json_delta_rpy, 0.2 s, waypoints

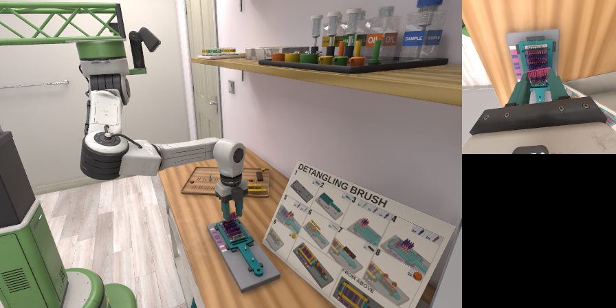R 648 -302 94, 0 0 -100, 99 17 0, 38. Base. Camera 412 -997 620, 30 87 -38, 94 -34 -4

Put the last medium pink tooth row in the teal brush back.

{"arm": {"position": {"x": -1.8, "y": -42.2, "z": -5.4}, "rotation": {"roll": -0.1, "pitch": -0.3, "yaw": -4.5}, "grip": 0.35}, "base": {"forward": 0.2, "left": 0.2, "turn_left": 0.0}}
